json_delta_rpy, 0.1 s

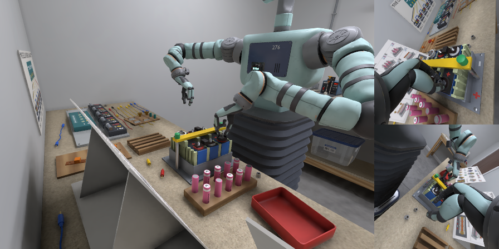R 349 -187 187, 0 0 -100, 0 100 0, 14, tips 12 21 104, 13 58 105, 5 37 63. L 362 53 127, 0 0 -100, -79 62 0, 3, tips 12 -29 105, 14 -53 105, 5 -38 53. Base. Camera 822 482 378, -54 -77 -34, -82 57 2

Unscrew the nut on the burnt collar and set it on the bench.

{"right": {"position": {"x": 0.0, "y": 0.6, "z": 0.1}}, "left": {"position": {"x": 0.1, "y": 0.6, "z": -0.2}, "rotation": {"roll": -0.1, "pitch": 0.4, "yaw": -12.0}, "grip": 0.07, "thumb": {"thumb_x": 0.1, "thumb_y": 2.1, "thumb_z": 0.2}, "index": {"index_x": 1.1, "index_y": -0.8, "index_z": 0.0}}}
